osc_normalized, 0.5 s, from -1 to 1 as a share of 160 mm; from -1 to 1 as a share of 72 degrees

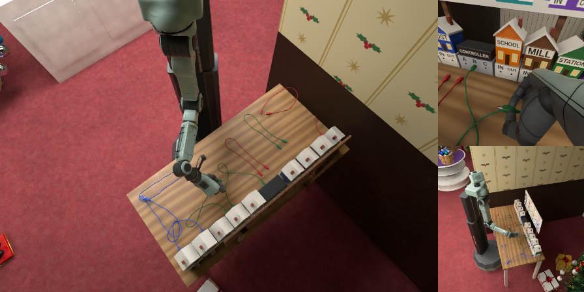R 447 122 67, -33 35 -88, 82 57 -8, 0, tips 21 41 128, 25 68 131, 8 53 76, -13 51 68. Base. Camera 823 172 1485, -38 -3 -92, 1 100 -4

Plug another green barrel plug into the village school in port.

[0.120, 0.267, 0.019, -0.014, 0.030, -0.391, 1.00, 0.000, 0.000, 0.000, 0.000, 0.000, 0.000, 0.000, 0.000, 0.000, 0.000, 0.000, 0.000, 0.000, 0.000, 0.000]
